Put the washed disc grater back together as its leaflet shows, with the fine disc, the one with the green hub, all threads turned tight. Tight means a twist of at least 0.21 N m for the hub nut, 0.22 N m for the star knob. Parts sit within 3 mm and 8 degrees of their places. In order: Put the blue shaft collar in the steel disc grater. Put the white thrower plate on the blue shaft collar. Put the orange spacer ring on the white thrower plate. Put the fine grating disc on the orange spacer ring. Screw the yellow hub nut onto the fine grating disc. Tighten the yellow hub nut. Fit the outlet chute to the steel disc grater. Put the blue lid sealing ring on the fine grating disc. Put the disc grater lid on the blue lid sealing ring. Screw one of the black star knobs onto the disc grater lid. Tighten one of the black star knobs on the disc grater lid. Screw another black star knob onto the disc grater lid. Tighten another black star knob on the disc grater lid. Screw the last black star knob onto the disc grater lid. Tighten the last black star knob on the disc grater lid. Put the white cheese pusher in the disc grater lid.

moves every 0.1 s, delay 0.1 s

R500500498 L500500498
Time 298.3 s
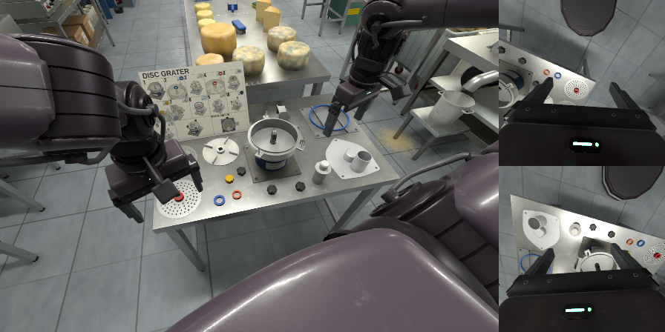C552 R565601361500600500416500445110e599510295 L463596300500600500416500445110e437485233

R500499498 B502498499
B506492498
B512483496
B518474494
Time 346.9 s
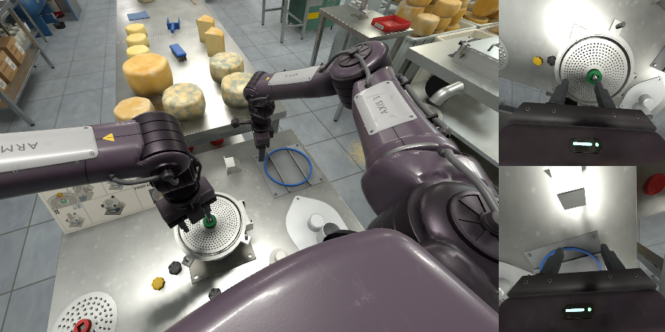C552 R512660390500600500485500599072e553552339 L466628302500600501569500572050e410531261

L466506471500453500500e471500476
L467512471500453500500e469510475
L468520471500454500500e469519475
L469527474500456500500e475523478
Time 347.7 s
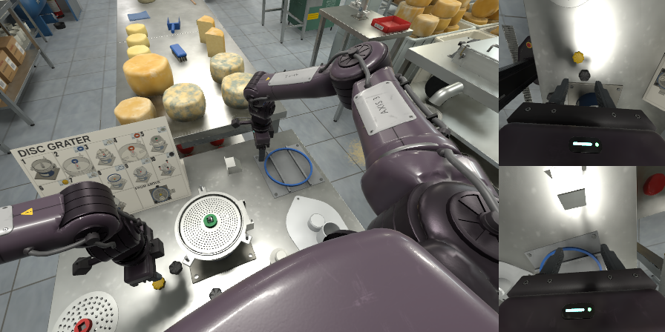C552 R512660390500600500485500599072e553552339 L442654282500600500457500590050e390549243

L486541487500481500500
L490530491500487500500
L495516495501493500500
hold
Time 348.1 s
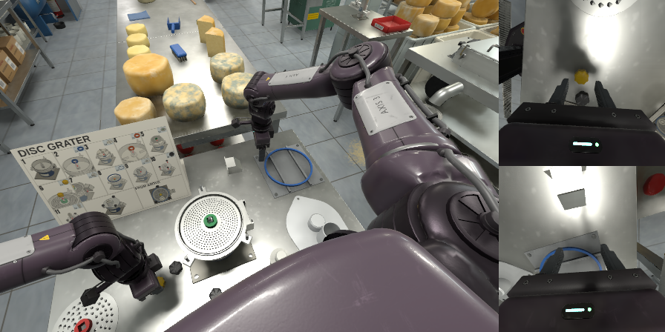C552 R512660390500600500485500599072e553552340 L437668278500600500439500579050e388558240

hold
L501499499
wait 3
L501499500
hold
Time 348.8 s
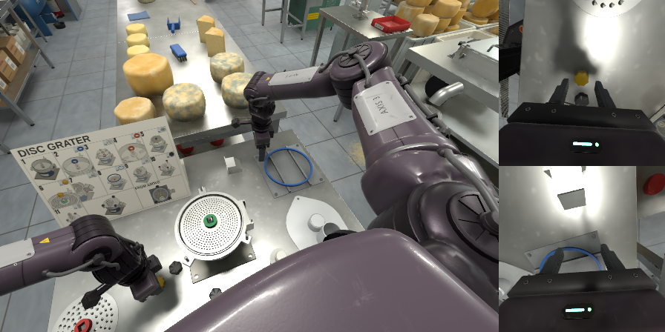C552 R512660390500600500485500599072e553552339 L437668278500600501439499579050e388558240

L500500499
hold
hold
L499507498499499500500
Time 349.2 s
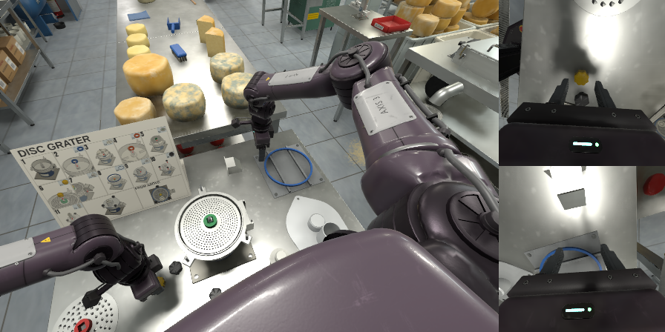C552 R512660390500600500485500599072e553552339 L438668278500600501439499579050e388558240

L499515497499498499500
L499519497
L499517498
L500510499
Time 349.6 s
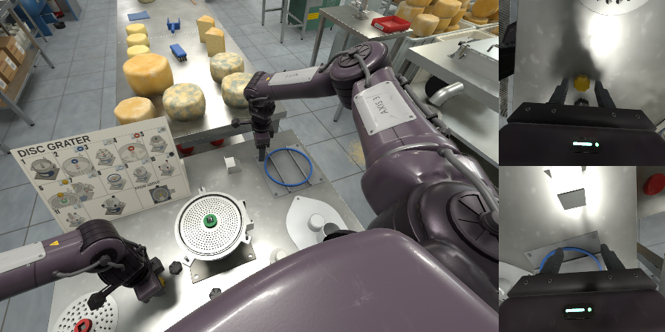C552 R512660390500600500485500599072e553552339 L437674277500600499438501578050e389562240

hold
hold
L500499499500500500460
L499499499500500500460
L499499499500500500460
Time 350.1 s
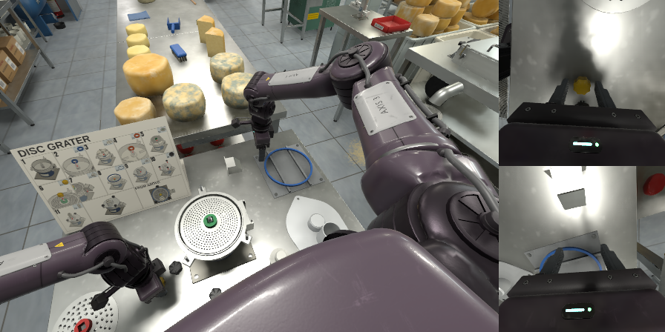C552 R512660390500600500485500599072e553552339 L437676278500600499438501578050e389563241

hold
hold
L500500499501500500460
L500500499501500500470
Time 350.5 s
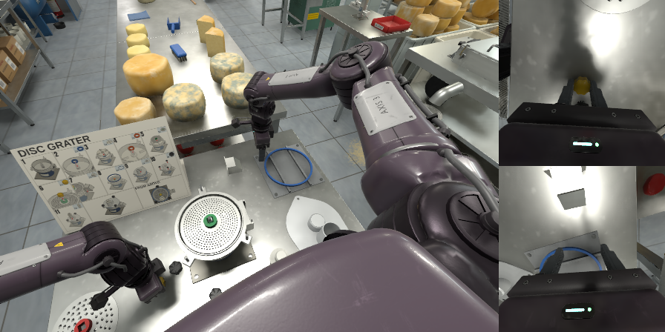C552 R512660390500600500485500599072e553552339 L437676278500600500438500578030e389563240

hold
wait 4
L501484499500499500500
L503466501500498500500
L507452505500496500500e498473502
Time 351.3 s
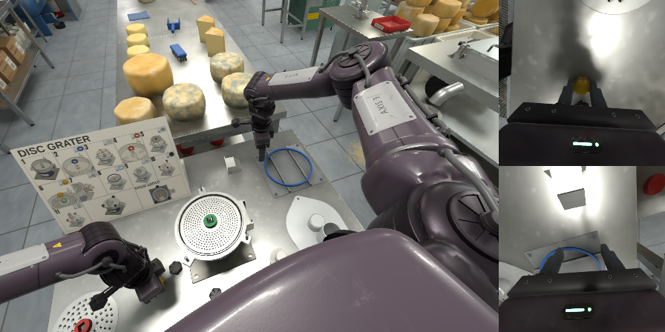C552 R512660390500600500485500599072e553552339 L438671278500600500437500578030e388560239

L512444509500493500500
L517442513500491501500
L521443516499489500500e511472516
L523445518499487500500e517459520
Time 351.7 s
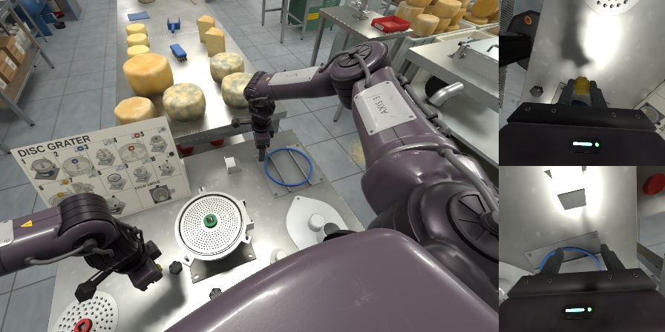C552 R512660390500600500485500599072e553552340 L443647283500600500428500570030e390547243

L525449520500485500500e526449522
L534463527500480500500e535459529
L542478533500475500500e541482536
L546488536500473500500e541500537
